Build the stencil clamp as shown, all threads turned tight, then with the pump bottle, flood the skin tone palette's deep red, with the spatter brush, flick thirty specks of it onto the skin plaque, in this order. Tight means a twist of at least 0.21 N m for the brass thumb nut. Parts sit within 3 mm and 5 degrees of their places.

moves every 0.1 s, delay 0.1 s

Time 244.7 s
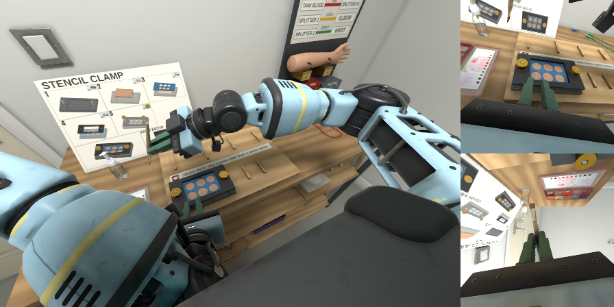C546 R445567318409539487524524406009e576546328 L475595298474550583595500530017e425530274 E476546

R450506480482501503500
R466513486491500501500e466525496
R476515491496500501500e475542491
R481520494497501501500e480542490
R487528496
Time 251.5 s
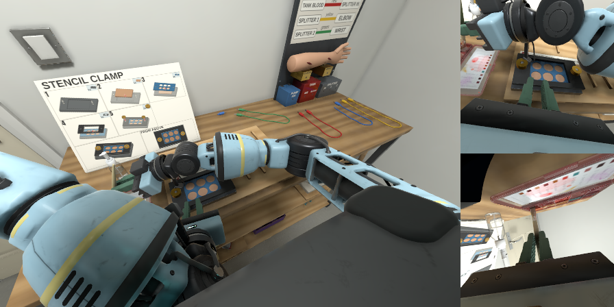C546 R420592306407531478523500403009e549575322 L475595298475550583595500530017e425530274 E476546

R504500504
R508500504
R508500502e508497503
R502501499
R496500496
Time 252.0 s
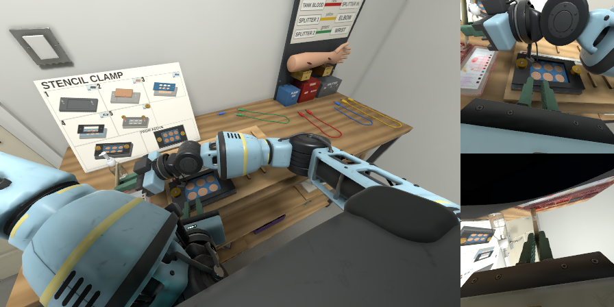C546 R422592308407531479523500403009e550574323 L475595298475550583596500530017e425530274 E476546

R492500496
R492500498
R497500501
R504500504
R509501504
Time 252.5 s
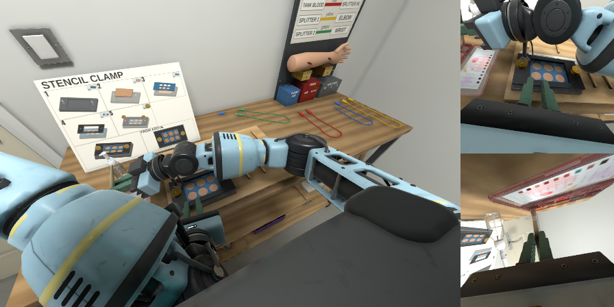C546 R420592307407531478523500403009e548574322 L475595298475550583595500530017e425530274 E476546

R508501502
R502500499
R495500497
R492500496
R492500497
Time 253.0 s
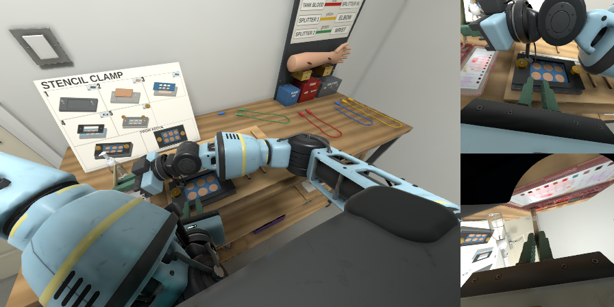C546 R421592307407531478523500403009e549575322 L475595298475550583595500530017e425530274 E476546

R498500501
R504500504e504496502
R508500505
R508500503
R506501501
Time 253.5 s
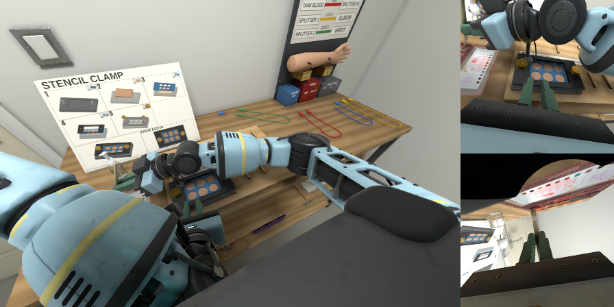C546 R421592308407531478523501403009e549574323 L475595298475550583595500530017e425530274 E476546

hold
hold
hold
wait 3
R499501499
hold
